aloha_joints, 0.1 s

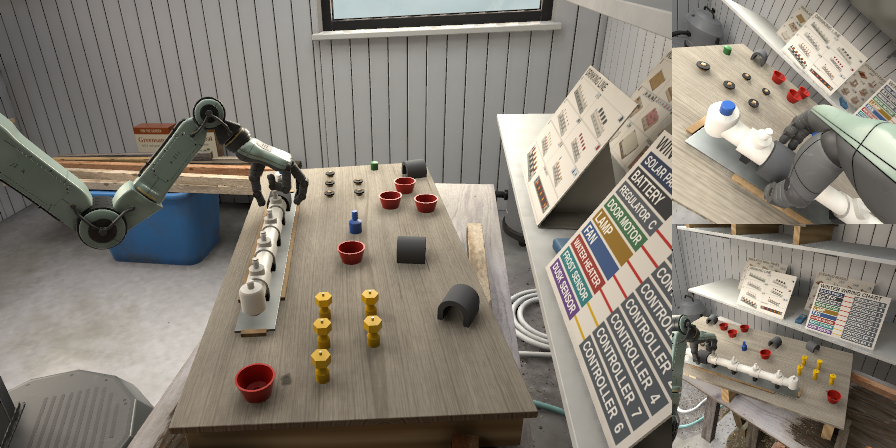R joints -10 27 106 -14 -96 17, 701 72 773, 3 0 -100, 97 -23 3, 70, tips 19 11 148, 30 100 149, 8 100 150, -14 50 74. Torso joints 424. Base. Camera 586 -1098 1264, 19 88 -44, 97 -24 -7
[-0.168, 0.477, 1.842, -0.248, -1.677, 0.297, 0.60, 0.019, 0.011, 0.148, 0.030, 0.100, 0.149, 0.008, 0.100, 0.150, -0.014, 0.050, 0.074, 0.424, 0.000, 0.000, 0.000]

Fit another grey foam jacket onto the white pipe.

[-0.168, 0.483, 1.846, -0.248, -1.687, 0.295, 0.59, 0.019, 0.012, 0.148, 0.030, 0.101, 0.150, 0.008, 0.101, 0.150, -0.014, 0.049, 0.079, 0.424, 0.000, 0.000, -0.001]
